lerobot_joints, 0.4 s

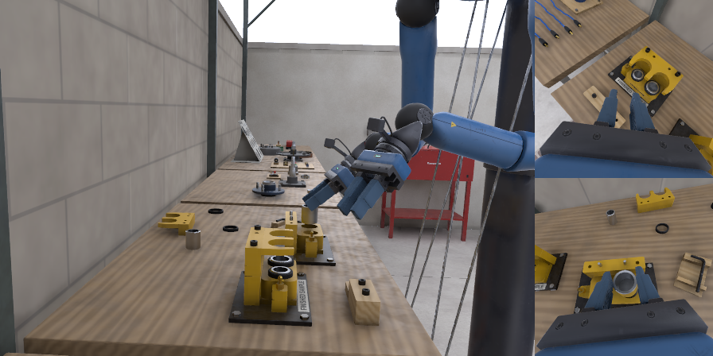R joints -40 -20 111 -43 -63 -117, 423 -106 116, 75 -17 -64, -23 -97 0, 41. L joints -10 -17 121 -21 -64 -151, 474 220 172, 67 21 -71, 29 -96 -1, 25. Torso joints 831. Base. Camera 862 969 348, -28 -95 -15, -96 28 3
{"right_j1.pos": -40.0, "right_j2.pos": -19.8, "right_j3.pos": 110.8, "right_j4.pos": -43.2, "right_j5.pos": -63.4, "right_j6.pos": -116.6, "right_grip.pos": 44, "left_j1.pos": -10.0, "left_j2.pos": -16.9, "left_j3.pos": 121.4, "left_j4.pos": -21.1, "left_j5.pos": -64.4, "left_j6.pos": -150.9, "left_grip.pos": 27, "t1.pos": 830.7, "forward.pos": 0.0, "left.pos": 0.0, "turn_left.pos": 0.0}

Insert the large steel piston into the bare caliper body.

{"right_j1.pos": -40.1, "right_j2.pos": -20.0, "right_j3.pos": 109.2, "right_j4.pos": -43.8, "right_j5.pos": -62.1, "right_j6.pos": -115.2, "right_grip.pos": 34, "left_j1.pos": -10.0, "left_j2.pos": -17.0, "left_j3.pos": 121.4, "left_j4.pos": -21.1, "left_j5.pos": -64.4, "left_j6.pos": -150.9, "left_grip.pos": 27, "t1.pos": 830.8, "forward.pos": 0.1, "left.pos": -0.1, "turn_left.pos": 0.0}
